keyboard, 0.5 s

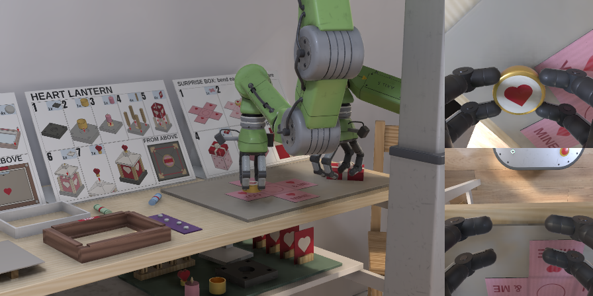R 283 439 1761, 2 100 -1, -76 0 -64, 46, tips 18 -31 131, 18 31 130, -18 31 130, -18 -31 130. L 71 457 1718, -1 100 0, -4 0 100, 33, tips 18 25 130, 18 -24 130, -18 -25 130, -18 25 130. Base. Camera 504, 0 20 98, 100 0 0

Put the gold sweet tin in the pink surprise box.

L> d37 f1 w85 e43 x15 thumb 0 -1 -1 index 0 2 -1 middle 0 2 -1 ring 0 -2 -1
